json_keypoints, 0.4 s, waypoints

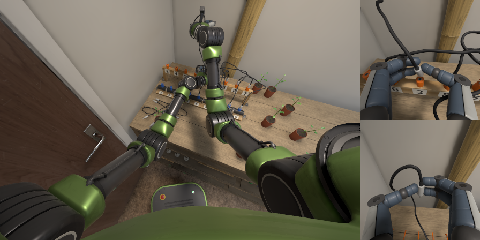R 855 -237 1253, 88 -43 -21, -42 -90 11, 5, tips 0 -11 128, 12 11 130, -12 12 130. L 763 -264 1045, 89 -39 -24, -43 -90 -10, 3, tips 0 10 129, 12 -8 130, -12 -11 132. Base. Camera 103 -10 1608, 50 -7 -86, -13 -99 0
{"right": {"points": [750.1, -185.3, 1278.1, 860.4, -226.1, 1251.1, 849.9, -248.6, 1253.9], "thumb": [0.0, -10.7, 127.6], "index": [11.5, 11.0, 129.9], "middle": [-11.5, 11.7, 130.2]}, "left": {"points": [656.1, -216.9, 1073.3, 757.7, -274.5, 1043.7, 767.5, -254.0, 1046.1], "thumb": [0.0, 10.1, 129.2], "index": [11.5, -8.3, 130.1], "middle": [-11.5, -11.4, 132.0]}, "base": [0.0, 0.0, 0.000]}

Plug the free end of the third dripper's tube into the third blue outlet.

{"right": {"points": [750.2, -185.4, 1278.2, 859.3, -228.5, 1251.4, 851.0, -246.5, 1253.7], "thumb": [0.0, -0.9, 121.6], "index": [11.5, 3.2, 125.9], "middle": [-11.5, 2.8, 125.9]}, "left": {"points": [659.3, -225.4, 1082.9, 760.2, -275.7, 1040.7, 768.9, -258.3, 1045.4], "thumb": [0.0, 9.1, 128.8], "middle": [-11.5, -7.6, 129.9]}, "base": [-0.1, -0.2, 0.000]}
